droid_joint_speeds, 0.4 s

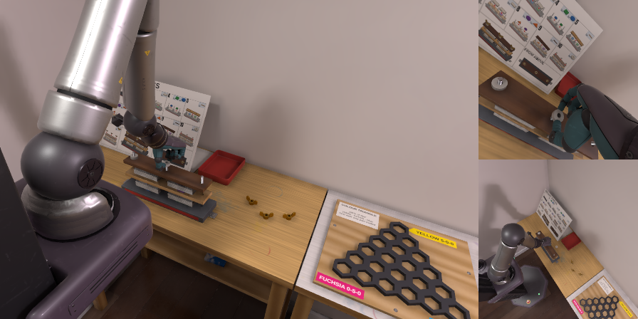R joints 0 36 16 134 31 -31 -22, 434 85 131, 1 0 -100, 100 -1 1, 10, tips 16 29 106, 18 62 108, 6 45 62, -10 43 56, -22 42 51. Torso joints 800. Base. Camera -204 -398 700, 77 30 -56, 41 -91 8

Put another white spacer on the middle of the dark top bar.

[0.01, 0.05, 0.00, -0.01, -0.03, -0.03, 0.01, 1.00, 0.000, 0.000, 0.000, 0.000, 0.000, 0.000, 0.000, 0.000, 0.000, 0.000, 0.000, 0.000, 0.000, 0.000, 0.000, 0.000, 0.000, 0.000, 0.000]
